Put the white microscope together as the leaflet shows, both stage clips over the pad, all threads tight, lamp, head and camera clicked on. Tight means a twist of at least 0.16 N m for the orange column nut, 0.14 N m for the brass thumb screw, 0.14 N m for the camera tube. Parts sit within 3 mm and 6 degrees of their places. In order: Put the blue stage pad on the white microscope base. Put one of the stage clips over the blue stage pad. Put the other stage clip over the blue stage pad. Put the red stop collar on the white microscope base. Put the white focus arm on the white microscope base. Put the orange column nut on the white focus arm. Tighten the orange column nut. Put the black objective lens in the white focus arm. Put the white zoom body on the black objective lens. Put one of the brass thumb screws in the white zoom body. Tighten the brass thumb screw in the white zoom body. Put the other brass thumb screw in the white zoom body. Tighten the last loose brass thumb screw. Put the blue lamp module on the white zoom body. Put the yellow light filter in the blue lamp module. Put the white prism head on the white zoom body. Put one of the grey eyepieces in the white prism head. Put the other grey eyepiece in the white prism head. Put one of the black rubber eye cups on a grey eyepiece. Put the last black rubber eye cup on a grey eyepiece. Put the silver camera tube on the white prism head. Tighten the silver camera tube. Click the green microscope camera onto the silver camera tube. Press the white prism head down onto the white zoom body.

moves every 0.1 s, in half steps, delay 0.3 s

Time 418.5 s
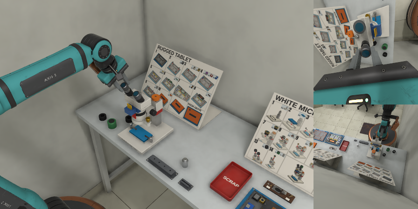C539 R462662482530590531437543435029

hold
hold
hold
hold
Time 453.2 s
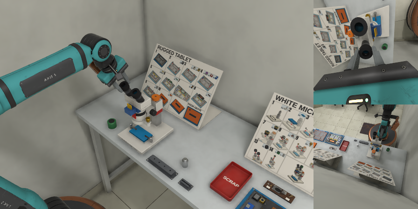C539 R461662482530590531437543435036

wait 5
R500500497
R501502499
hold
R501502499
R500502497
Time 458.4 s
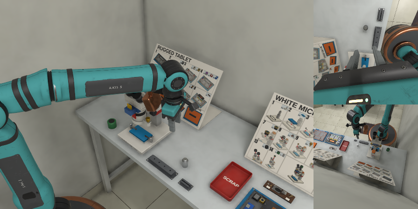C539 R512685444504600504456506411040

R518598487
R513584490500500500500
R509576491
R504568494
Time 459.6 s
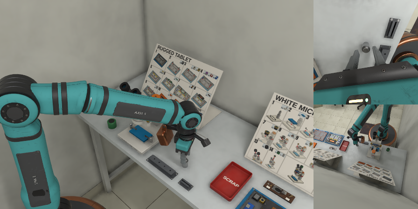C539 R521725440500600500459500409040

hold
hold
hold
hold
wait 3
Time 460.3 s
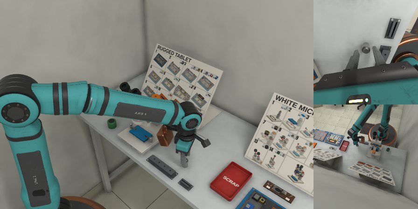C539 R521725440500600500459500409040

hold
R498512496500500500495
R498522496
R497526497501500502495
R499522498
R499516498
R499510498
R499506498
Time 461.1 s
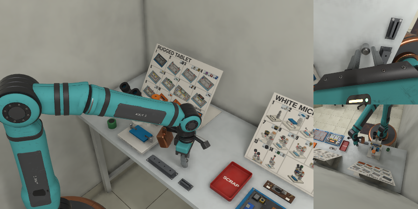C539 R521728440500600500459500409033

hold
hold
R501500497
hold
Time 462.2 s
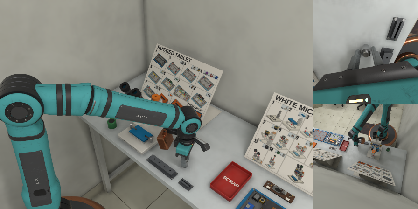C539 R521730440499600500459500409028

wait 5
R498498496
R498494496
R498490496
R499486498
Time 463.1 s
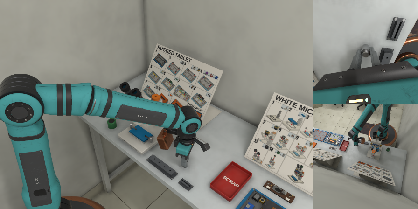C539 R521730440499600500459500409025

R500474500
R500458500
R500436500
R498416501
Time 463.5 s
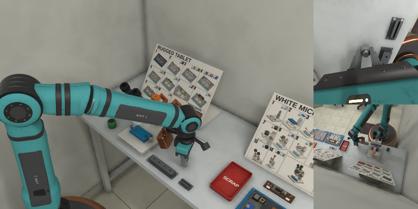C539 R521728440499600500459500409025

R497394503
R494378507
R489370516
R483368525
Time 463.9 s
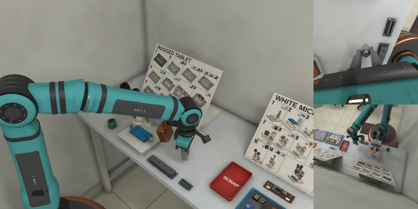C539 R521718440500600500459500409025

R472372535
R463378540
R457384545502500499500
R452388550
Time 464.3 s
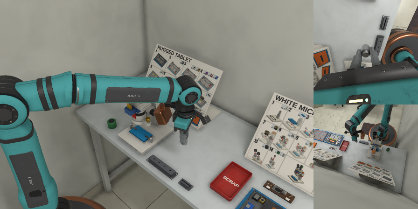C539 R518694444500600500459500409025

R447392554
R443396558
R435406562
R425420568
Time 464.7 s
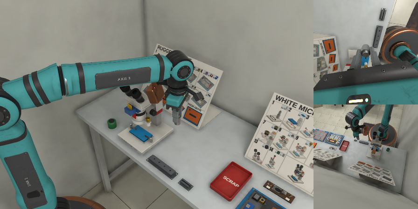C539 R512677452500600500459500409025

R417446574
R410466577
R409484576
R413492570
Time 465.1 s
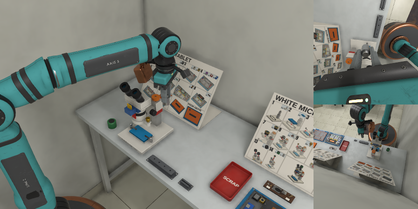C539 R501662463500600500459500409025

R426498559
R439500549
R452506539
R461512531503500501500
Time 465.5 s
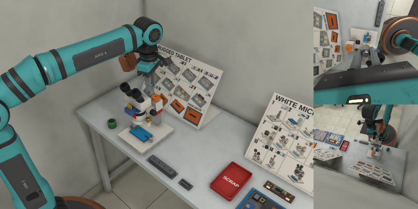C539 R486659475501600500459500409025

R469522523
R475530513
R484530507
R493526503
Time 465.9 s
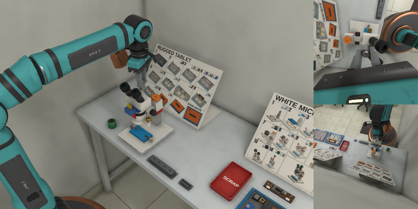C539 R478660482500600501459501409025

hold
R499510498
hold
R499502498
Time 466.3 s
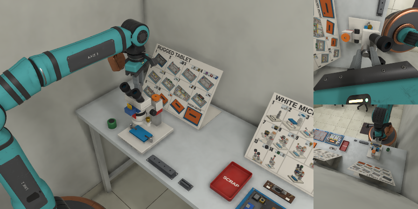C539 R476665484500600501459501409025

hold
R499500498
hold
hold
hold
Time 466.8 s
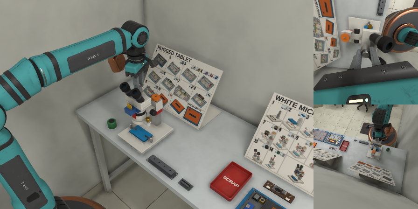C539 R476666484500600501459501409025

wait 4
R499500498
R499502498
hold
R499502498
R501502497
R501502497
R501502497
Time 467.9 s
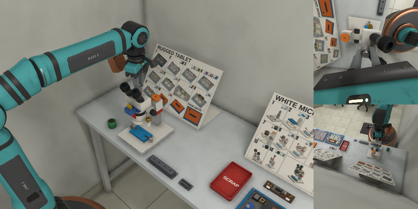C539 R475666485500600501459501409025

hold
hold
hold
hold
hold
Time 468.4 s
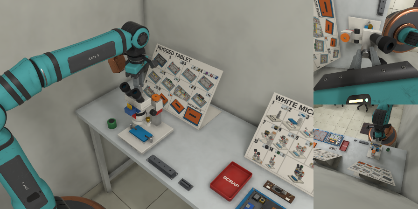C539 R476667485500600501459501409025

hold
R499500498
hold
hold
R499502498
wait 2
R498502496
R499504498
hold
R499504498
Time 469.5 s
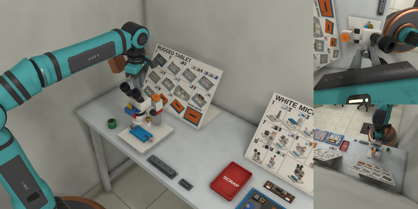C539 R475667485500600501459501409025

hold
R498502496
hold
hold
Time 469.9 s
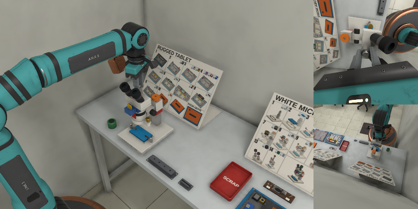C539 R475668485500600501459501409025

hold
R501500497
hold
R501502497
hold
R501502497
R501502497
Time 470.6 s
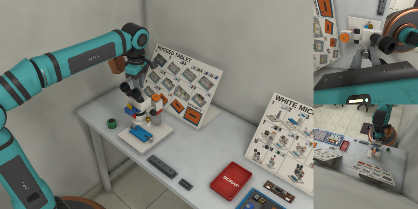C539 R475668485500600501459501409025

hold
R501502497
hold
hold
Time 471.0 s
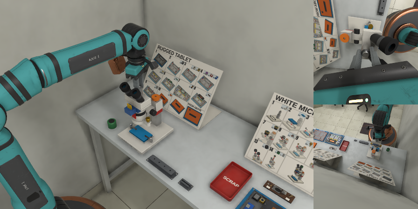C539 R475668485500600501459501409025

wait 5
R499502498500516500500
R501502497500534500500
R502502499500566500500
R502502499500592500500
R502502499500610500500
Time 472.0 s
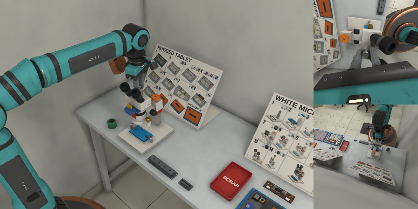C539 R475669485500600501456501410025

R501502499500618500500
R503502497500620500500
R502502497500622500500
R501502496500622500500
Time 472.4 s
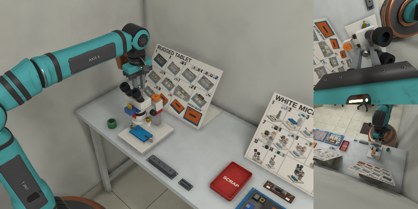C539 R476669485500600501418500443025

R501502496500622500500
R500502496500620500500
R501502496500620500500
R500502496500620500500
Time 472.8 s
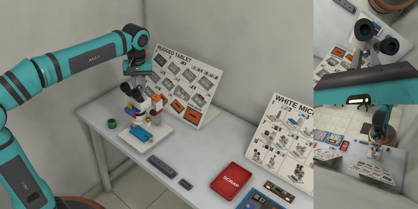C539 R476669485500600501400500509025

R501502497500622500500
R500502497501622502500
R500502497502622501500
R499502497502622501500
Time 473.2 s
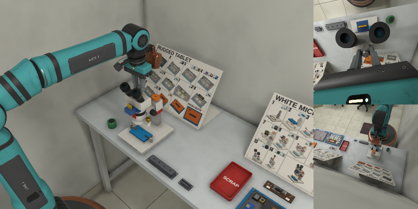C539 R476669485500600501435500576025

R499502497499622502500
R498502498500620502500
R500502496500620502500
R499500496500620502500
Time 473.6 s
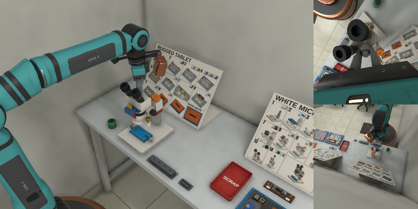C539 R476669484501600501500499600025

R499500496501622502500
R498500497501622502500
R497500497501622502500
R498500496502620501500
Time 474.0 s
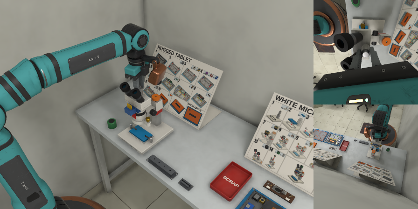C539 R476669484501600501563499577025

R499500497501620503500
R499500497501620503500
R498502498502616502500
R498502498502596502500
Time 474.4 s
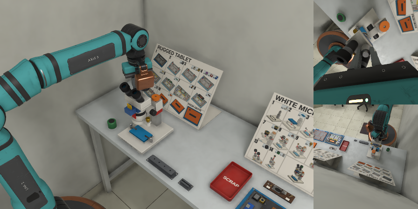C539 R476669484501600501598499518025

R500502498500572502500
R499502498501542502500
hold
hold
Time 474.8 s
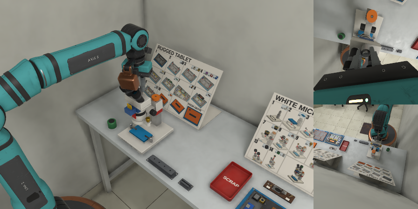C539 R475669484501600501594499465025

hold
hold
R501502497501500502515
R501502497501500502506
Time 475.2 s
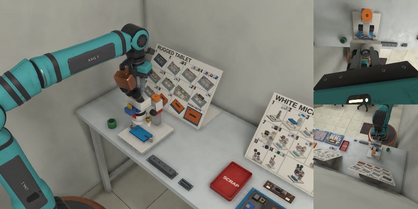C539 R475669484501600501588500453025

hold
hold
R498498496
hold
hold
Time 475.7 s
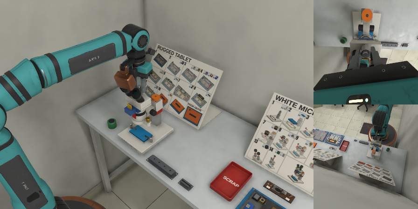C539 R475669485500600501588500453031

hold
R501500497500482500500
R501498497500462500500
R501498497499428498500
R501496497501398497500
R499496498499378498500
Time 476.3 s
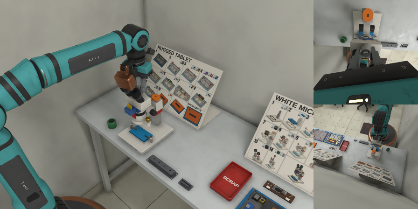C539 R475669485500600501592500460031

R500496498500370500500
R500496498500368500500
R501498496500368498500
R500498496501368498500
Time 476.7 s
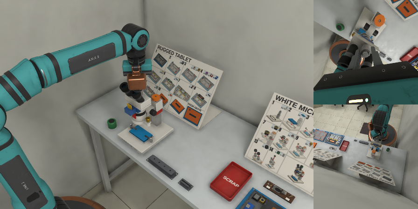C539 R476668485500600501598500522031

R498498496501368498500
R499498496499368499500
R499500498499368498500
R499500498499368498500
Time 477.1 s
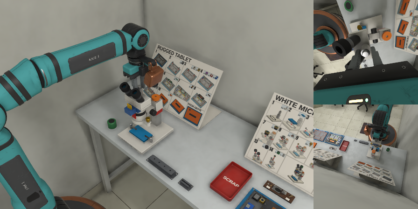C539 R476668484500600501555499583031

R500500498502368500500
R500500496502368500500
R501500496500368500500
R500500496501368498500
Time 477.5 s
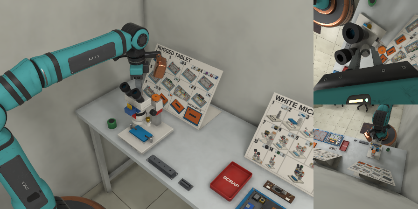C539 R476668485500600500482500598031

R500498496501368498500
R500498497501368499500
R500498497500368500500
R501500497499368498500
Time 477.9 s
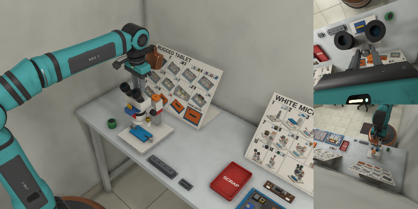C539 R476668485500600500425500566031

R501500496500368498500
R500500496500368500500
R501500496500368500500
R501500498500368500500
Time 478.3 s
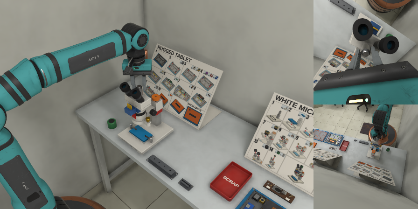C539 R476668485501600501401501487031

R499498497498368499500
R500498497498368499500
R500500497499368498500
R501500497500368500500
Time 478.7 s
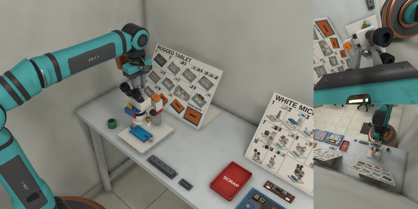C539 R476668485500600501430501428031

R499500496500372500500
R500498496500392500500
R500498496500420500500
R500500498500454500500
